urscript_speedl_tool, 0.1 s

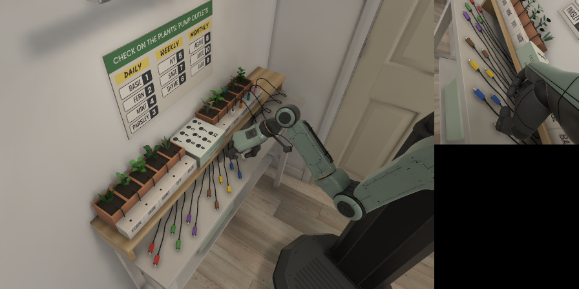R 96 824 729, -12 97 22, -98 -8 -20, 13, tips 22 34 128, 23 79 131, 8 53 89, -13 48 80. Base. Camera 884, 0 72 70, 100 0 0

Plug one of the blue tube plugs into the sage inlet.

speedl(in_tool([0.100, 0.003, 0.083, 0.19, 0.88, 0.24]), a=5)
rq_move(227)
set_thumb([0.000, 0.000, 0.000])
set_index([0.000, 0.000, 0.000])
set_middle([0.000, 0.000, 0.000])
set_ring([0.000, 0.000, 0.000])
set_base([0.000, 0.000, 0.00])
